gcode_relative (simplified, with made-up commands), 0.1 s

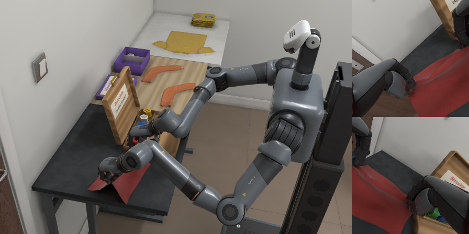R 619 142 80, 12 2 -99, 99 -13 11, 0, tips 17 42 121, 24 56 124, 6 54 123, -14 43 56. L 648 327 77, 11 -5 -99, -99 12 -12, 0, tips 17 -44 121, 24 -54 123, 6 -54 123, -14 -43 57. Base. Camera 181 1256 1102, 20 -79 -58, -96 -28 5

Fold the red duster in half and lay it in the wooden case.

T1 G91 G1 X-2.9 Y-0.2 Z18.3 A0.1 B0.9 C0.8 S0.0
T2 G91 G1 X-3.8 Y-0.7 Z19.1 A-0.7 B0.7 C0.9 S0.0
